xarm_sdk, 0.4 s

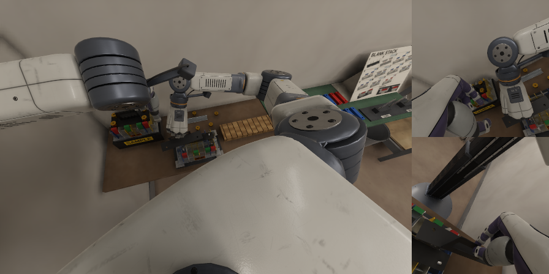R 410 -132 219, 21 20 -96, -85 51 -8, 0, tips 15 43 125, 18 54 126, 6 45 63, -10 43 56, -22 42 51. L 392 -81 417, 0 0 -100, -97 24 0, 15, tips 15 -26 124, 15 -68 126, 7 -44 74, -10 -40 66, -22 -39 59. Base. Head -38 61. Camera 102 -40 732, 38 -30 -87, -61 -79 0
right.set_servo_cartesian([409.8, -131.8, 219.0, -175.0, 16.0, -119.6])
right.set_gripper_position(0)
right.move_thumb(15.0, 42.6, 124.5)
right.move_index(17.8, 53.8, 125.9)
right.move_middle(6.2, 44.7, 63.1)
right.move_ring(-10.1, 42.7, 56.0)
right.move_little(-21.9, 41.6, 50.9)
left.set_servo_cartesian([392.5, -81.5, 417.5, -179.8, 0.0, -103.8])
left.set_gripper_position(136)
left.move_thumb(14.6, -25.7, 124.2)
left.move_index(15.3, -68.4, 125.6)
left.move_middle(6.5, -43.7, 74.3)
left.move_ring(-9.7, -39.9, 65.8)
left.move_little(-21.5, -39.0, 59.3)
base.move(0.0, 0.0, 0.0)
head.move(-37.7, 61.0)

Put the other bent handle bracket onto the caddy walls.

right.set_servo_cartesian([369.0, -191.7, 182.3, -172.2, 15.9, -117.2])
right.move_thumb(16.9, 56.6, 119.4)
right.move_index(18.3, 39.4, 120.7)
right.move_middle(6.2, 44.8, 63.0)
right.move_ring(-10.5, 42.3, 55.7)
right.move_little(-21.4, 41.2, 51.4)
left.set_servo_cartesian([392.2, -81.4, 417.6, -179.8, 0.0, -103.7])
left.move_thumb(14.8, -25.9, 124.3)
left.move_index(15.2, -67.4, 125.5)
left.move_middle(6.4, -43.3, 73.8)
left.move_ring(-9.8, -39.9, 65.7)
left.move_little(-21.4, -39.0, 59.4)
